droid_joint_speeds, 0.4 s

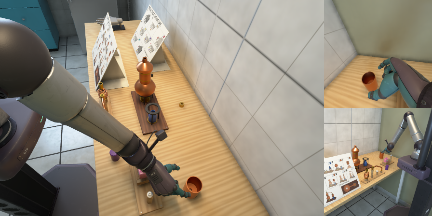R joints 19 53 17 109 39 -46 31, 632 -104 122, 68 17 -71, 26 -97 2, 53, tips 15 0 125, 15 92 126, 6 43 74, -10 40 66, -22 39 59. Torso joints 711. Base. Camera 504 -300 724, 10 65 -75, 99 -7 8

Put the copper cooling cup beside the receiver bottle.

[0.07, 0.02, 0.06, -0.01, 0.00, -0.02, -0.03, 0.45, 0.000, 0.000, 0.000, 0.000, 0.000, 0.000, 0.000, 0.000, 0.000, 0.000, 0.000, 0.000, 0.000, 0.000, 0.000, -0.004, 0.000, 0.000, 0.000]
